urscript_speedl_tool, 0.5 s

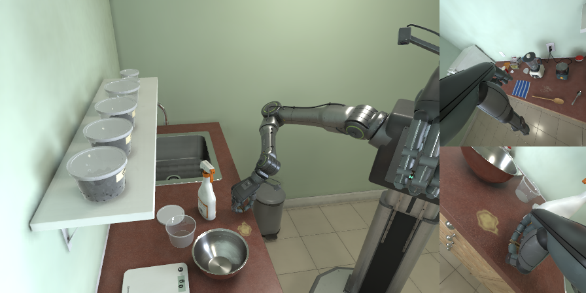R 112 915 978, -4 100 7, -90 -1 -43, 1, tips 20 40 128, 22 67 130, 8 52 83, -12 48 74, -25 48 67. L 324 269 411, 0 100 0, 58 0 82, 114, tips 18 13 147, 25 -124 148, 5 -124 149, -15 -125 145, -33 -123 122. Camera 1846, 1 51 86, 100 -2 0

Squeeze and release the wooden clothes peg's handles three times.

speedl(in_tool([-0.002, 0.002, -0.034, 0.00, 0.00, 0.00]), a=5) # right
rq_move(255) # right
set_thumb([0.000, 0.000, 0.000]) # right
set_index([0.000, 0.000, 0.000]) # right
set_middle([0.000, 0.000, 0.000]) # right
set_ring([0.000, 0.000, 0.000]) # right
set_little([0.000, 0.000, 0.000]) # right
speedl(in_tool([0.000, 0.000, 0.000, 0.00, 0.00, 0.00]), a=5) # left
rq_move(0) # left
set_thumb([0.000, 0.000, 0.000]) # left
set_index([0.000, 0.000, 0.000]) # left
set_middle([0.000, 0.000, 0.000]) # left
set_ring([0.000, 0.000, 0.000]) # left
set_little([0.000, 0.000, 0.000]) # left
